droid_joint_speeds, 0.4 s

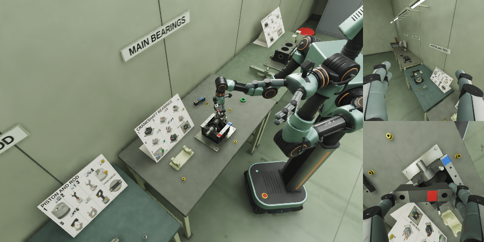R joints 25 -1 85 -1 -110 -103, 544 -232 213, 0 -1 -100, -22 98 -1, 102, tips 0 -60 146, 12 59 147, -12 59 147. L joints 77 16 118 1 -115 90, 557 351 878, 95 26 -17, 25 -97 -6, 126, tips 0 75 145, 12 -74 147, -12 -74 147. Torso joints 919. Base. Camera 785 767 1315, 2 -64 -77, -100 5 -7

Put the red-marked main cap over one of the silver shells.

[0.42, -0.38, -0.71, -0.31, 0.28, -0.88, 0.31, 0.000, 0.000, 0.000, 0.000, 0.000, 0.000, 0.000, 0.000, 0.000, 0.00, 0.00, 0.00, 0.00, 0.00, 0.00, 0.00, 0.000, 0.000, 0.000, 0.000, 0.000, 0.000, 0.000, 0.000, 0.000, 0.000, 0.000, 0.000, 0.000]
